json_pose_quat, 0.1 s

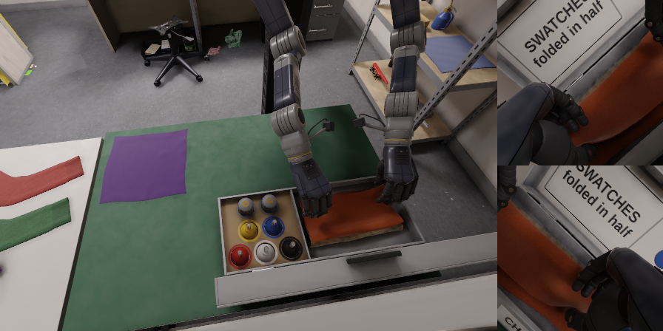R 677 -97 41, 28 8 -96, 92 26 29, 23, tips 15 28 124, 21 66 125, 4 66 125, -13 66 121, -28 68 109. L 673 86 40, 28 -7 -96, -93 20 -29, 23, tips 15 -28 125, 21 -66 125, 4 -66 125, -13 -66 122, -27 -69 109. Base. Camera 904 -305 638, -53 7 -84, 14 99 -1
{"right": {"position": [0.677, -0.097, 0.041], "rotation": [0.088, 0.599, 0.787, 0.116], "gripper": 0.023, "thumb": [0.015, 0.028, 0.124], "index": [0.021, 0.066, 0.125], "middle": [0.004, 0.066, 0.125], "ring": [-0.013, 0.066, 0.121], "little": [-0.028, 0.068, 0.109]}, "left": {"position": [0.673, 0.086, 0.040], "rotation": [0.091, -0.621, 0.770, -0.116], "gripper": 0.023, "thumb": [0.015, -0.028, 0.125], "index": [0.021, -0.066, 0.125], "middle": [0.004, -0.066, 0.125], "ring": [-0.013, -0.066, 0.122], "little": [-0.027, -0.069, 0.109]}, "base": [0.000, 0.000, 0.000]}

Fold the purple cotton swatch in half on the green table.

{"right": {"position": [0.673, -0.097, 0.041], "rotation": [0.079, 0.600, 0.790, 0.097], "middle": [0.004, 0.067, 0.125], "ring": [-0.013, 0.067, 0.122]}, "left": {"position": [0.670, 0.086, 0.039], "rotation": [0.077, -0.623, 0.773, -0.096], "ring": [-0.013, -0.067, 0.122]}}
